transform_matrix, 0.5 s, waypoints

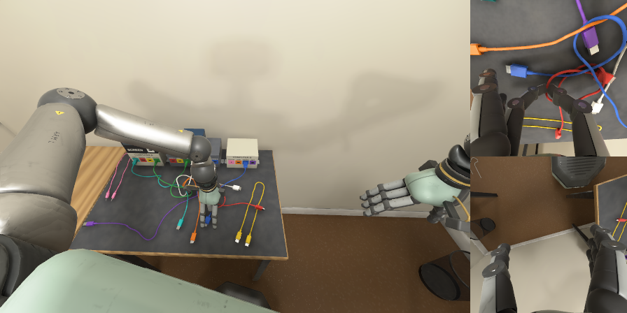R 424 -331 275, 0 0 -100, 0 100 0, 126, tips 0 -75 145, 23 74 147, 0 74 147, -23 74 147. L 426 180 37, 1 -7 -100, 100 4 1, 0, tips 0 5 145, 23 -87 141, 0 -7 147, -23 -80 144. Base. Camera 131 19 699, 64 17 -75, 25 -97 0
right matrix: -1.000 0.001 -0.002 0.424 0.001 1.000 0.000 -0.331 0.002 0.000 -1.000 0.275; gripper: 0.126; thumb: 0.000 -0.075 0.145; index: 0.023 0.074 0.147; middle: 0.000 0.074 0.147; ring: -0.023 0.074 0.147
left matrix: -0.036 0.999 0.010 0.426 0.997 0.037 -0.068 0.180 -0.068 0.008 -0.998 0.037; gripper: 0.000; thumb: 0.000 0.005 0.145; index: 0.023 -0.087 0.141; middle: 0.000 -0.007 0.147; ring: -0.023 -0.080 0.144
base: 0.000 0.000 0.000

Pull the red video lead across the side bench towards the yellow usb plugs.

right matrix: -1.000 0.001 -0.002 0.424 0.001 1.000 -0.001 -0.331 0.002 -0.001 -1.000 0.275
left matrix: -0.093 0.996 0.006 0.429 0.993 0.093 -0.068 0.188 -0.068 -0.001 -0.998 0.068; thumb: 0.000 -0.004 0.141; index: 0.023 -0.084 0.143; middle: 0.000 0.009 0.140; ring: -0.023 -0.079 0.145
